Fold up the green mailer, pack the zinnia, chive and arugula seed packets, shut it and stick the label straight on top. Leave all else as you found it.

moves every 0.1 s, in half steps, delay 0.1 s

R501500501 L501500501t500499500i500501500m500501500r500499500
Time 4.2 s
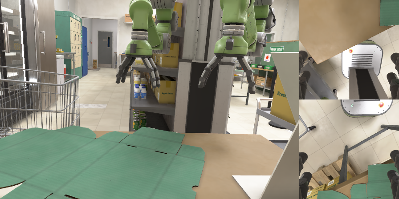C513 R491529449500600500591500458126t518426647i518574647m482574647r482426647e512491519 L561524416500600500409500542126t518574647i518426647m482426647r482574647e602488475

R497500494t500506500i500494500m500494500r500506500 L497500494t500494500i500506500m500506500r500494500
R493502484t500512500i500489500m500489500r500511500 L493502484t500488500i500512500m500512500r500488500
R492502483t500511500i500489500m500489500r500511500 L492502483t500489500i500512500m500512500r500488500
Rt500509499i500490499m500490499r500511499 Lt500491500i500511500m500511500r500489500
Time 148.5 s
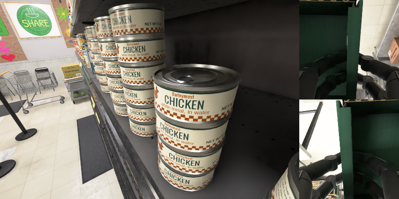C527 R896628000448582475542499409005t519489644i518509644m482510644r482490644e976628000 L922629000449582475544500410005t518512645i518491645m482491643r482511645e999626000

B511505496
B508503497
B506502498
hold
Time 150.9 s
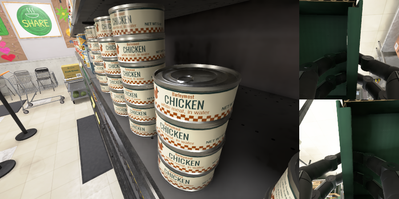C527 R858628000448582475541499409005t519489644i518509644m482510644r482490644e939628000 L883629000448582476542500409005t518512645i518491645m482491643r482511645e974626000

B552501500
Rt499510495i501488494m501484492r501513494 B554501500
Ri501488494m501484492r501513494 B556501499
Ri501488494m501484492r501513494 B558501499
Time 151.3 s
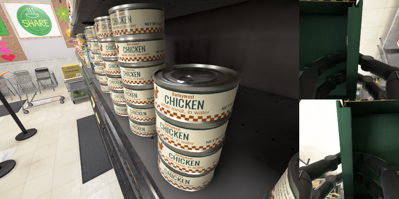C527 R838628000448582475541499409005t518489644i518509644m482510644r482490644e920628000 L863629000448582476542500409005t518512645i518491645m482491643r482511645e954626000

Ri501488494m501484492r501513494 B559501499
B560501499
B561501499
B563501499
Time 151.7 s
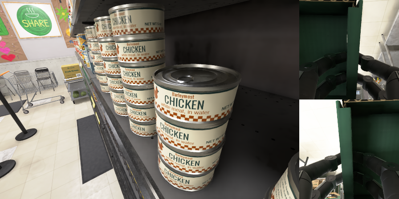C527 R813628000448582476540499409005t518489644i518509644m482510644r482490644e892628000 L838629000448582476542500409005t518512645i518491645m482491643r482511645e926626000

B563501499
B564501499
B563501499
B564501499
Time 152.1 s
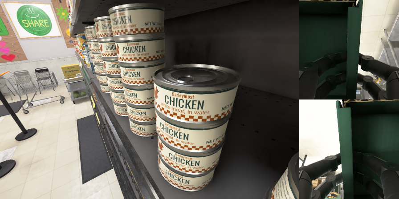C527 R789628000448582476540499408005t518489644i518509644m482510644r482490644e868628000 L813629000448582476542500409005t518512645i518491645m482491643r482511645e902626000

B564501499
B564501499
B562501499
B562501499
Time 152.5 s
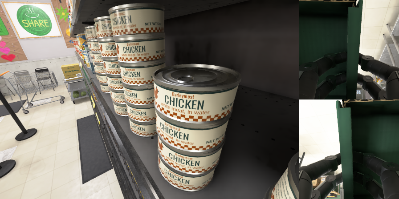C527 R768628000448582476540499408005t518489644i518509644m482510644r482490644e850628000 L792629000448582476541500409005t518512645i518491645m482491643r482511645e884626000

B561501499
B560501499
B558501499
B557501499
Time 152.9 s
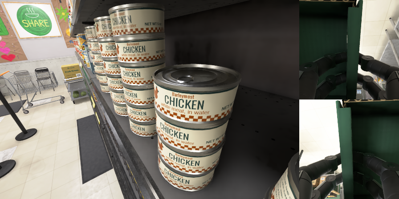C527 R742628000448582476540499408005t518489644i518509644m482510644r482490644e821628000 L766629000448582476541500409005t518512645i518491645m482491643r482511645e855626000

B555501499
B554501499
B551501499
B549501499
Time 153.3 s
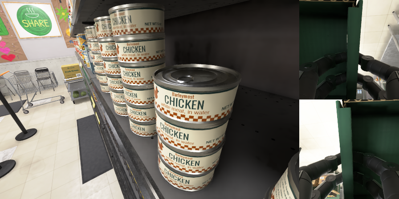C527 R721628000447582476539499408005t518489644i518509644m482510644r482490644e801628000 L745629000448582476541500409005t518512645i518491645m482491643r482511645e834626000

B547501499
B545501500
B541501500
B538501499
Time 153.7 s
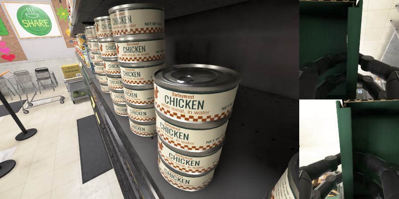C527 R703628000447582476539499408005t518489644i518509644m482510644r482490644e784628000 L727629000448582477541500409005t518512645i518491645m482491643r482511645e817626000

B536500499
B533500500
B529500500
B526501499
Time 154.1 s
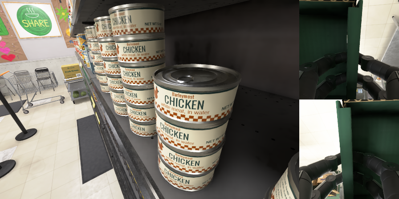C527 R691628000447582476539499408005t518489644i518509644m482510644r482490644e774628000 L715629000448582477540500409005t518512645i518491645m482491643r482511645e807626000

B523501499
B520501500
B516500500
B512500500
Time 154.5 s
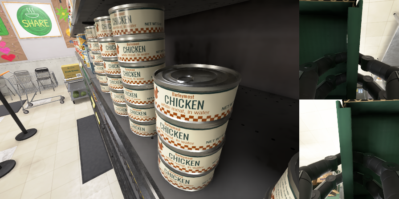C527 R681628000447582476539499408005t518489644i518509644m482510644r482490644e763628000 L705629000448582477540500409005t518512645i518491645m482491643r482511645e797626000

B509500500
hold
B502500499
B503500497
